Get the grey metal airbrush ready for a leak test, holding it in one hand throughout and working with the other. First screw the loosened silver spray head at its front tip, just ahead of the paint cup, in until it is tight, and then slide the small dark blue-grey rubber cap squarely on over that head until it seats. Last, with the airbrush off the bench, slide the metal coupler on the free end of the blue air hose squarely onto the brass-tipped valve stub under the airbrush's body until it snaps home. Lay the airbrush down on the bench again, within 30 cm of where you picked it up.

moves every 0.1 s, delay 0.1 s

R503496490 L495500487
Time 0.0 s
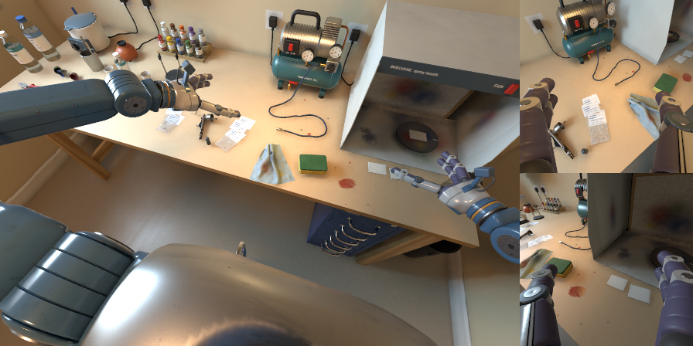C561 R602621322472532590596502529126t500425646i512574647m488574647e630561196 L468604369566550556559511420126t500575645i512426647m488426647e371556278

L497499485499500500500
R505498491499501500500 L496501486
hold
R503495489
L494500486
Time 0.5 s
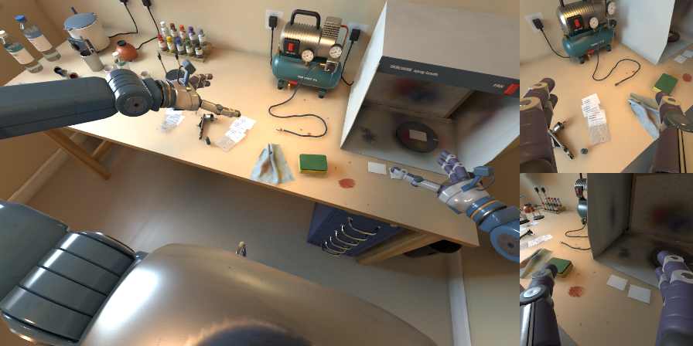C561 R603621322473533590596503528126t500425646i512574647m488574647e630558198 L469604369566550555559510420126t500575645i512426647m488426647e373552278

R503496489
hold
hold
R502495492499501501500t500501500i500499500m500499500 L492501488498499501500t500499500i500501500m500501500
R495492503492503510500t500512500i500488500m500488500 L480508494490493505500t500488500i500512500m500512500
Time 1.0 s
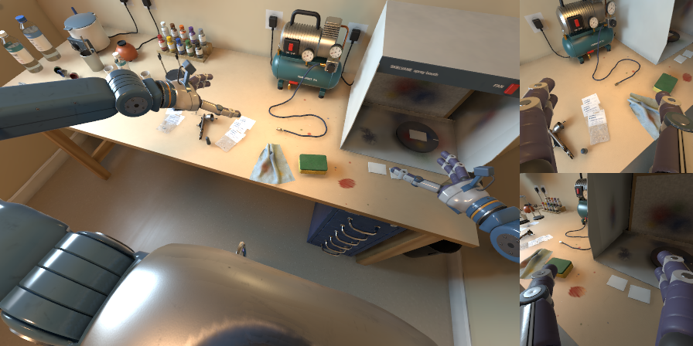C561 R603621323472533590596503528126t500425646i512573647m488573647e630557199 L469604369566551555560510420126t500575645i512426647m488426647e373551279

R486490517485505519500 L467515501481486510500
R475489527482505522500t500511499i500489499m500489499 L461520504477482513500t500489500i500511500m500511500
R466490530481503522500t500507499i500490499m500490499 L461522505478481513500t500493499i500511499m500511499
R461491528480501521500t500506500i500489500m500489500 L462522504479480513500t500494500i500511500m500511500
R457493525479499520500t500506500i500488500m500488500 L463521503479480512500t500494500i500511500m500511500
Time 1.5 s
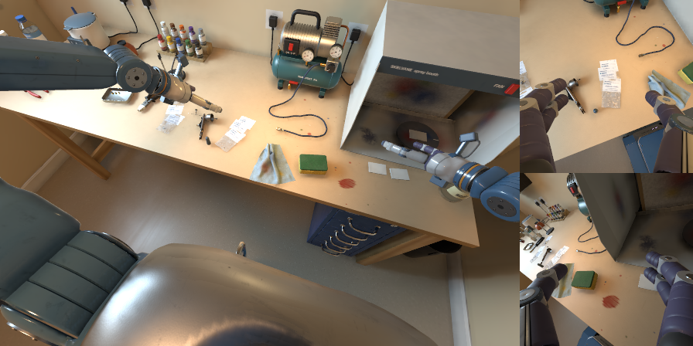C561 R588617337461549578587547514097t500441645i512555646m488555646e609522238 L450616376534582546582498443097t500559646i512445647m488445647e390527286

R453497522476499518500t500506500i500488500m500488500 L464524505479479512500t500494500i500512499m500512499
R451501519474499516500t500507500i500488500m500488500 L467528509480478512500t500493500i500512495m500512495
R450503517473500514500t500508500i500488500m500488500 L472532513480477512500t500492499i500512490m500512490
R451505513473500511500t500509500i500488500m500488500 L480536516481477510500t500491499i500513485m500513485
R452506509473501508500t500509500i500488500m500488500 L495541519482479506500t500491497i500511489m500511489
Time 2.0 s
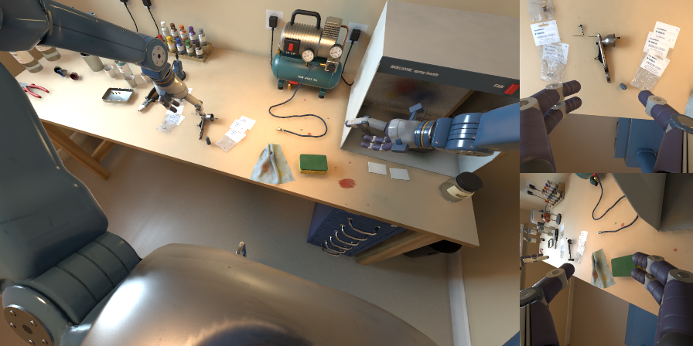C561 R561618347444567549570570484069t500451646i512538647m488538647e577516263 L434633384502599517598502481067t500549645i512464637m488464637e417526306

R456508506474502505500t500509500i500488500m500488500 L509544520483482502500t500491493i500511493m500511493
R471505502482502503500t500509500i500495500m500495500 L511531512489488500500t500491490i500510498m500510498
R489501499t500511500i500495500m500495500 L505511501t500488487i500506499m500506499
R498497496500500501500t500512500i500497500m500497500 Lt500489491i500505500m500505500
Rt500508500i500499500m500499500 Lt500491494
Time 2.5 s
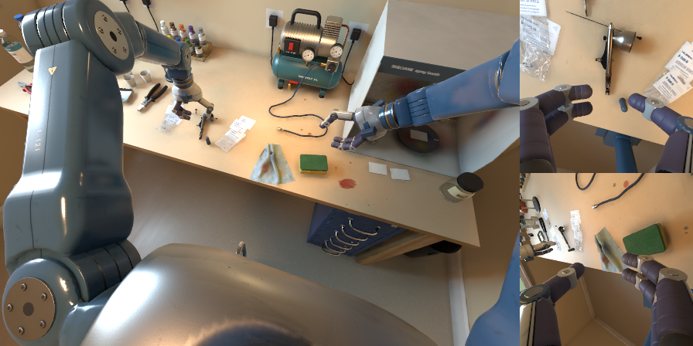C561 R548621348442575531566566464046t500464646i512528647m488528647e563519270 L438647390499600500600501498040t500534633i512476631m488476631e432541318

R500498498t500507498i500492498m500492498 Lt500494498
Rt500503500i500499500m500499500 Lt500495500
Rt500508498i500494499m500494499 Lt500495500
R499498500t500501501i500502501m500502501 L496499497t500493499i500503499m500503499
Rt500501501 Lt500499500i500501500m500501500
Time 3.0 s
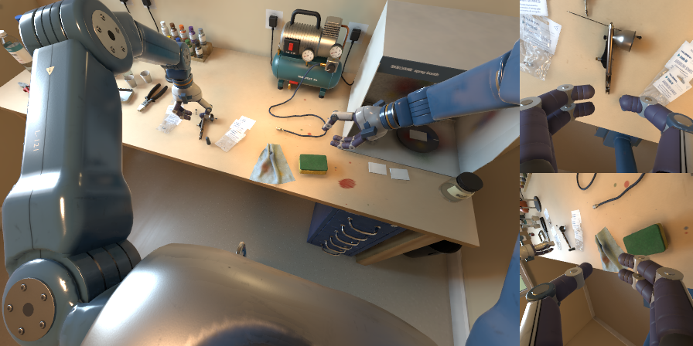C561 R549621349441575531566566465030t500475644i512522646m488522646e563520270 L437646390499600501600501498027t500523629i512479631m488479631e432541318

Lt500496498i500504498m500504498
Lt500501500i500499500m500499500
hold
L498498497t500501501
hold
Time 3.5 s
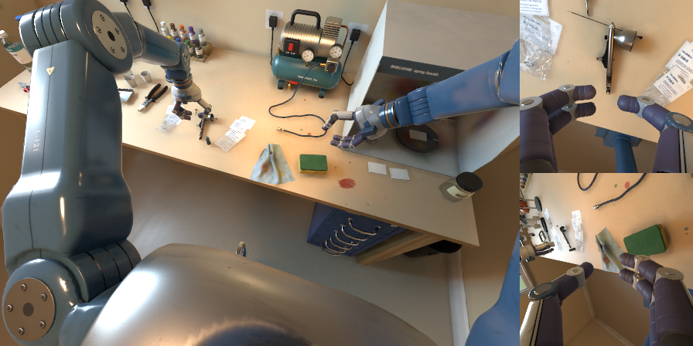C561 R549621349441575531566566465033t500474646i512525647m488525647e563520271 L437646390499600501600501498025t500522629i512480630m488480630e432541318

hold
hold
R499499498
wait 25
L499516497500500500500
L500533496
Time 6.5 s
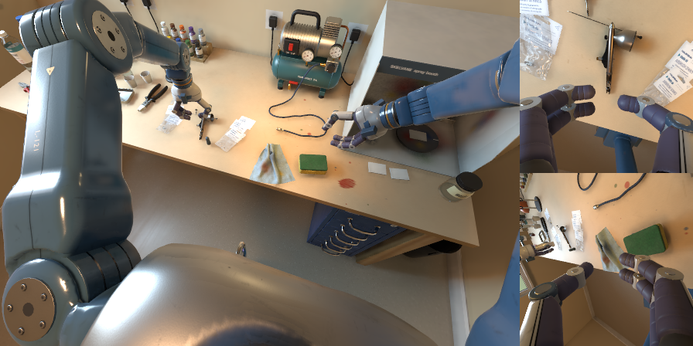C561 R549621349441575531566566465033t500474646i512525647m488525647e564520271 L437646391499600501600501498025t500522629i512479630m488479630e432541319

L499540496499500500500
L499536497500500499500
L499527496
L498516496
L498506496
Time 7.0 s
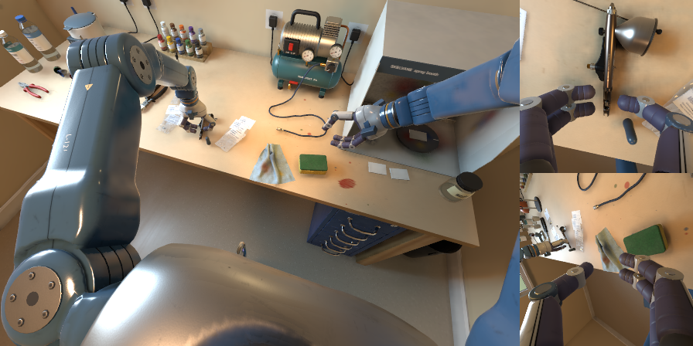C561 R549621349441575531566566465033t500474646i512525647m488525647e564520270 L438666390500600500600500497025t500522629i512479630m488479630e436556323

hold
hold
hold
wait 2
L498497496
L498496495
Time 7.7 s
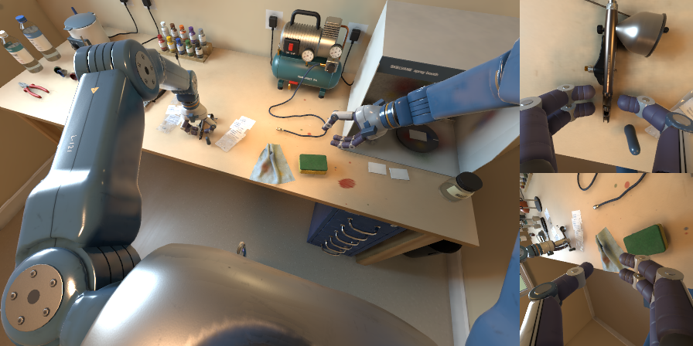C561 R549621349441575531566566465033t500474646i512525647m488525647e564520271 L438667390500600500600500497025t500522629i512479630m488479630e436556323

hold
hold
hold
hold
L498499497
L498500497
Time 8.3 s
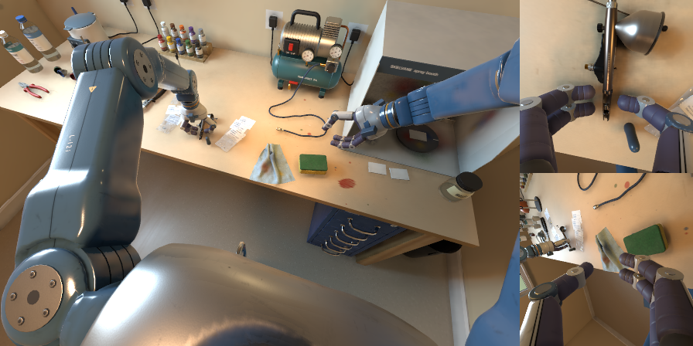C561 R549621349441575531566566465033t500474646i512525647m488525647e564520271 L438667390500600500600500497025t500522629i512479630m488479630e435556323

hold
L498499496
hold
hold
L498498497t500494500i500505500m500505500
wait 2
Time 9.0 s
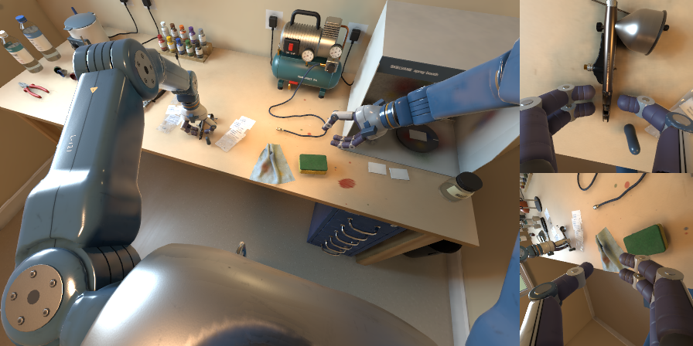C561 R549621349441575531566566465033t500474646i512525647m488525647e564520271 L438668390500600500600500497021t500519629i512481630m488481630e436556323

Lt500497500i500505500m500505500
Li500505500m500505500
Lt500498500
Lt500497500i500505500m500505500
Lt500496500i500505500m500505500
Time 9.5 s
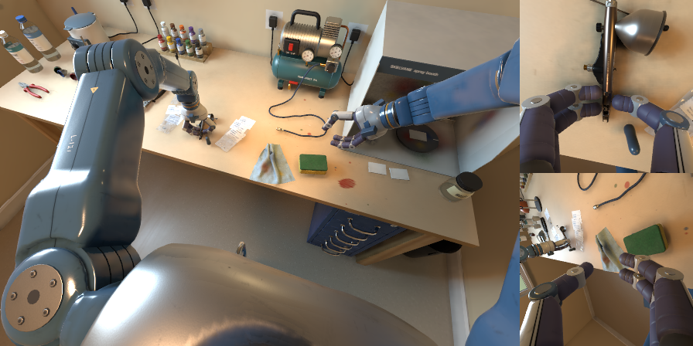C561 R549621349441575531566566465033t500474646i512525647m488525647e564520271 L438668390500600500600500497010t500515629i512487630m488487630e436556323

Lt500499500i500502500
Lm500500501
L498500496t500494496i500505497m500504497
Lt500488492i500509494m500508494
Lt500484489i500513492m500512492
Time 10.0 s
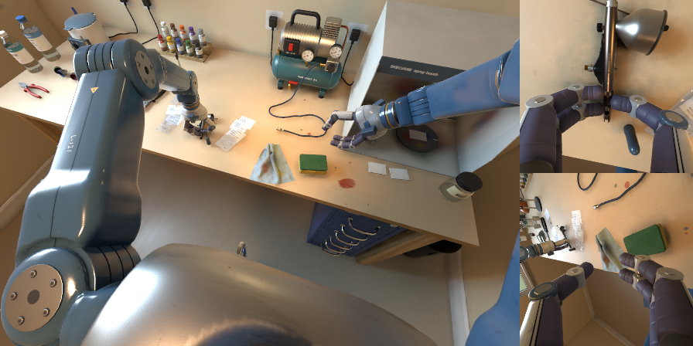C561 R549621349441575531566566465033t500474646i512525647m488525647e563520271 L438668390500600500600500497005t500513629i512490630m488491630e436556323

L497500497
Lt500485491i500512494
hold
hold
Lm500512493
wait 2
L498471497
L503445495499500500500
L520444489498503496500
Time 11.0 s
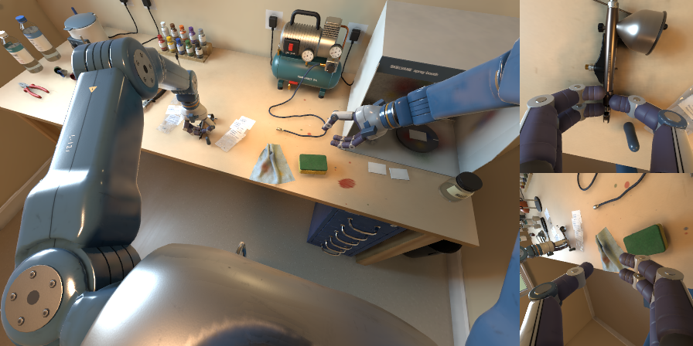C561 R549621349441575531566566464033t500474646i512525647m488525647e564520270 L439660390501600500600499497004t500512629i512491630m488491630e434547320

R499499496 L538460481496507492500
L550474478495510490500
R499500499 L556485476494510488500
L558490474494510487500
R498499499 L559490472495510487500
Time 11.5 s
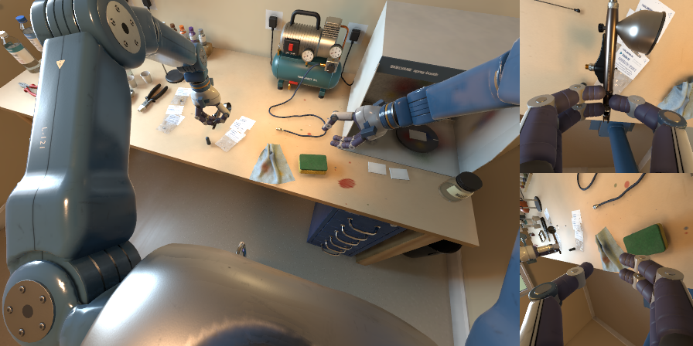C561 R549621349441575531566566465033t500474646i512525647m488525647e563520271 L464644380517598490597482483004t500512629i512491630m488491630e443536317

L558489471495509487500
L558489470495509486500
L558489469496509485500
R499500498 L557490470496508486500
R498500498501500501500 L557489469496508486500
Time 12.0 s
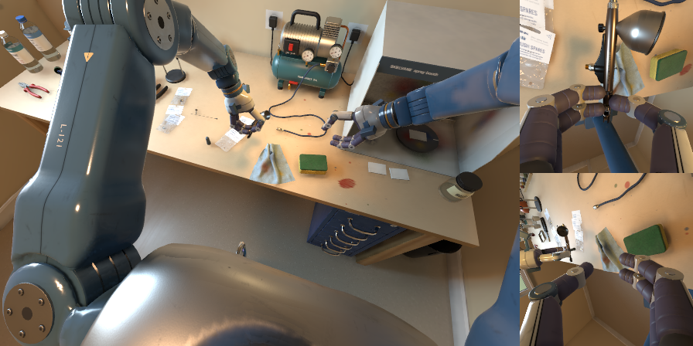C561 R548621350441575531566566465033t500474646i512525647m488525647e563520271 L496639364536590477586458469004t500512629i512491630m488491630e459532313

L558489468497508485500
L560490468498506486500
L558491469499505489500
L549494476499503493500
L539497483
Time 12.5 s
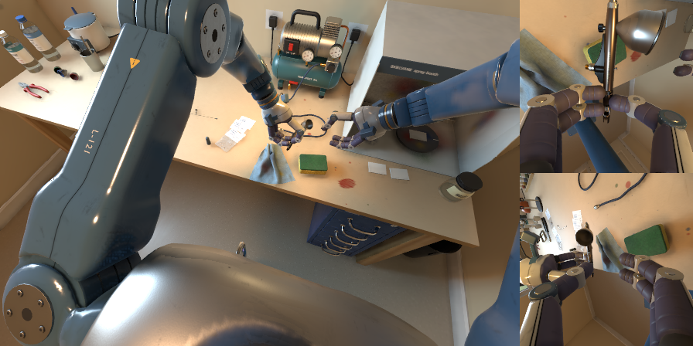C561 R548621350441574532565567465033t500474646i512525647m488525647e563520271 L527635349550581469571441462004t500512629i512491630m488491630e477531307

L522498489
L507498495
hold
hold
hold
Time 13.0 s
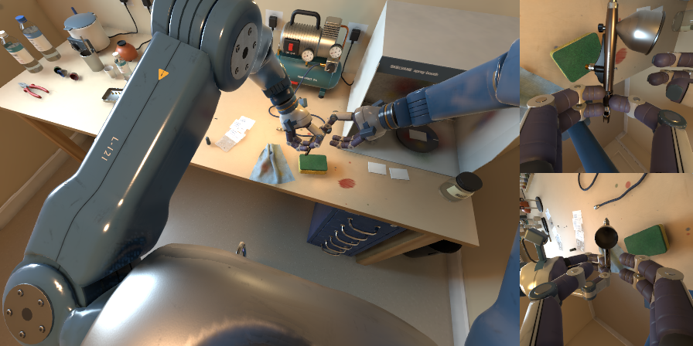C561 R548621350441574532565567465033t500474646i512525647m488525647e564520271 L536634346552579468570439462004t500512629i512491630m488491630e481532305

hold
R499499497
R498498495 L500498497
R498498495
hold
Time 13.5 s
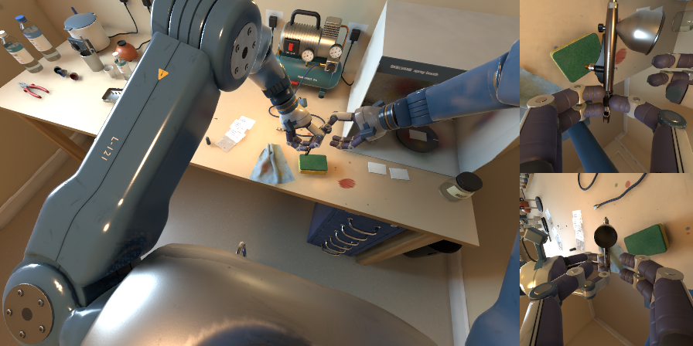C561 R548621349441574532565567465033t500474646i512525647m488525647e563520271 L536634346552579468570439463004t500512629i512491630m488491630e481532305

L500499497
hold
R498500499
R493507503498500498500 L500498497
R487515508496501497500
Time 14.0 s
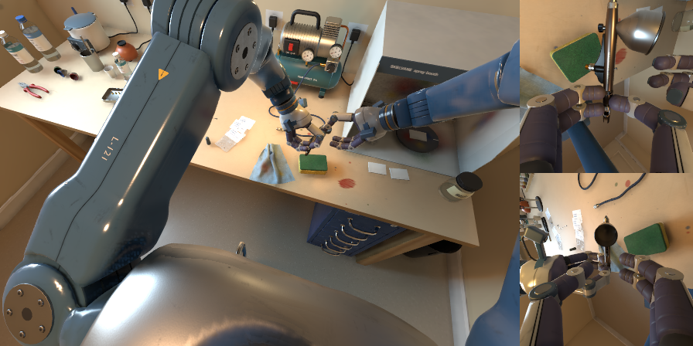C561 R548622349441574531565567465033t500474646i512525647m488525647e562521272 L536634346552579468570439462004t500512629i512491630m488491630e481532305

R483519510497501497500
R483519508
R486515505500500500500
R489511502
R493506500
